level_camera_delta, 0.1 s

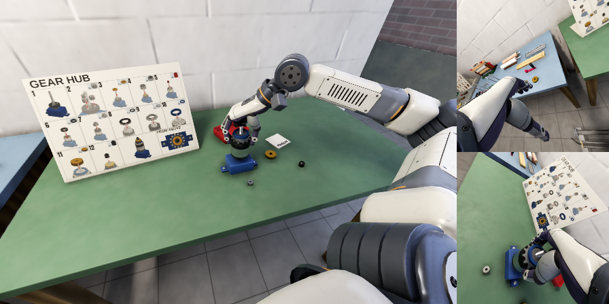R 37 330 438, 0 100 0, -97 0 26, 50, tips 15 15 124, 24 79 125, 6 80 125, -10 40 61, -21 40 55. L -596 203 -110, 0 100 0, 58 0 -81, 96, tips 15 12 123, 21 -106 124, 4 -106 125, -13 -107 122, -28 -104 102. Base. Head -36 41. Camera 1292, 0 65 76, 100 0 0

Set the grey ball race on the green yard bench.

R500469500500500500485t502529493i498483497m500485496r500500498l500500498 L500500500
